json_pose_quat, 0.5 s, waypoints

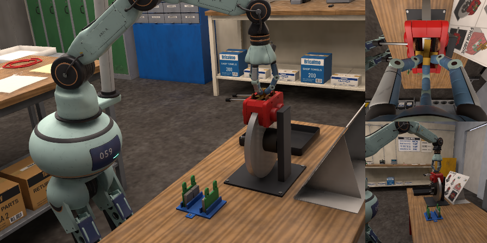R 571 241 313, 1 -1 -100, 87 -50 1, 11, tips 0 -15 147, 13 9 147, -9 5 144. Base. Camera 1156 -986 749, -56 75 -36, 82 56 -10
{"arm": {"position": [0.571, 0.241, 0.313], "rotation": [0.005, 0.865, 0.502, 0.002], "gripper": 0.011, "thumb": [0.000, -0.015, 0.147], "index": [0.013, 0.009, 0.147], "middle": [-0.009, 0.005, 0.144]}, "base": [0.000, 0.000, 0.000]}

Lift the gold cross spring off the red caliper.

{"arm": {"position": [0.571, 0.241, 0.340], "rotation": [0.000, 0.867, 0.499, 0.001], "gripper": 0.000, "thumb": [0.000, -0.010, 0.144], "index": [0.008, 0.004, 0.144]}, "base": [-0.001, 0.000, 0.000]}
